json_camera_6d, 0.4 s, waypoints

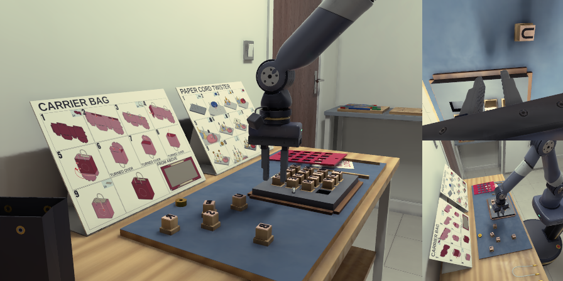R 144 79 839, 2 98 20, -93 -5 37, 28. Base. Camera 337, -1 -98 -20
{"arm": {"position": [0.144, 0.079, 0.839], "rotation": [-0.369, 0.197, -0.909, -0.929, -0.053, 0.366], "gripper": 0.028}, "base": [0.000, 0.000, 0.000]}

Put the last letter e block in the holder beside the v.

{"arm": {"position": [0.003, 0.105, 0.789], "rotation": [-0.175, 0.198, -0.964, -0.984, -0.018, 0.175], "gripper": 0.028}, "base": [0.000, 0.000, 0.000]}
